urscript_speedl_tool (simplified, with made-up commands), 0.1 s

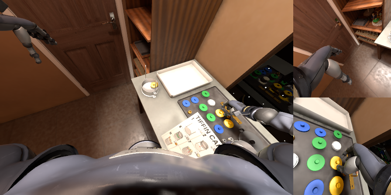R 514 605 251, 0 100 0, 6 0 100, 15, tips 15 26 125, 15 68 125, 6 43 74, -10 41 66, -21 39 60. L -403 242 360, 0 100 0, 1 0 -100, 96, tips 15 12 123, 21 -106 124, 4 -106 125, -13 -107 122, -28 -104 102. Base. Camera 1484, 0 86 51, 100 0 0

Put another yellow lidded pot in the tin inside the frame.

right: speedl(in_tool([-0.003, 0.013, 0.068, -0.04, 0.00, 0.00]), a=5)
right: rq_move(237)
right: set_thumb([0.000, 0.000, 0.000])
right: set_index([0.000, 0.000, 0.000])
right: set_middle([0.000, 0.000, 0.000])
right: set_ring([0.000, 0.000, 0.000])
right: set_little([0.000, 0.000, 0.000])
left: speedl(in_tool([0.000, 0.000, 0.000, 0.00, 0.00, 0.00]), a=5)
left: rq_move(0)
left: set_thumb([0.000, 0.000, 0.000])
left: set_index([0.000, 0.000, 0.000])
left: set_middle([0.000, 0.000, 0.000])
left: set_ring([0.000, 0.000, 0.000])
left: set_little([0.000, 0.000, 0.000])
set_base([0.000, 0.000, 0.00])
